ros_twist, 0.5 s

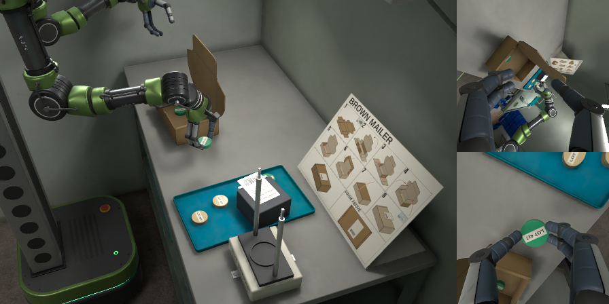R 503 -328 922, 10 -8 -99, -86 -51 -4, 37, tips 0 -26 144, 12 28 147, -12 29 146. L 526 181 1075, 31 -72 -62, 60 -36 71, 60, tips 0 39 145, 12 -38 146, -12 -38 147. Base. Camera 175 -1364 1814, 28 70 -66, 93 -37 0

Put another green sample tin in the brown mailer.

right_twist: {linear: {x: 0.025, y: 0.238, z: -0.011}, angular: {x: 0.00, y: 0.00, z: 0.07}}
right_gripper: {position: 0.022}
right_thumb: {thumb_x: 0.000, thumb_y: 0.000, thumb_z: 0.000}
right_index: {index_x: 0.000, index_y: 0.000, index_z: 0.000}
right_middle: {middle_x: 0.000, middle_y: 0.000, middle_z: 0.000}
left_twist: {linear: {x: 0.000, y: 0.001, z: 0.000}, angular: {x: 0.00, y: 0.00, z: 0.00}}
left_gripper: {position: 0.060}
left_thumb: {thumb_x: 0.000, thumb_y: 0.000, thumb_z: 0.000}
left_index: {index_x: 0.000, index_y: 0.000, index_z: 0.000}
left_middle: {middle_x: 0.000, middle_y: 0.000, middle_z: 0.000}
cmd_vel: {linear: {x: 0.000, y: 0.000}, angular: {z: 0.000}}
